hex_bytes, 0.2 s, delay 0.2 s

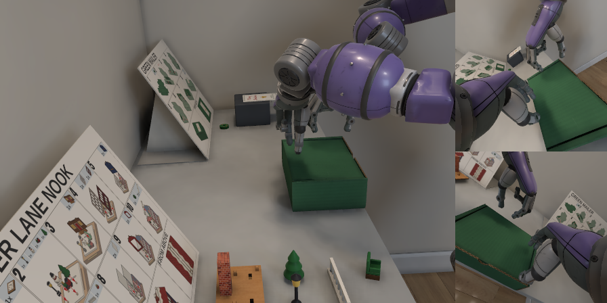R 218 379 976, -7 100 3, -100 -7 4, 62, tips 15 8 125, 24 85 126, 6 85 126, -10 40 66. L 120 371 866, -1 100 0, 5 0 -100, 32, tips 15 -24 124, 24 -70 125, 6 -71 125, -10 -40 65. Base. Camera 1273, -3 40 92, 100 7 0

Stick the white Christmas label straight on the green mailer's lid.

5DF8687E870E7B68155C280080080080080080080080080080080080083381D7E180681780CBBF80080080080080C8027FB810802800800800800800800
